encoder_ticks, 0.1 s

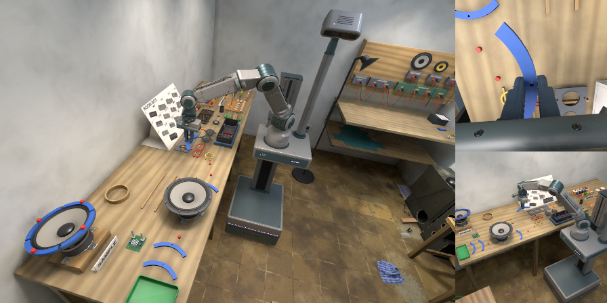R joints 30 37 -37 85 24 65 -71, 386 -460 204, 0 0 -100, -1 -100 0, 14. Torso joints 506. Base. Camera 1224 -129 848, -78 -12 -62, -22 97 10
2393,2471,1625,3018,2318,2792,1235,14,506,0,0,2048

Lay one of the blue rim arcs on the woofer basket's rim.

2394,2470,1625,3019,2318,2792,1234,0,506,62,0,2048
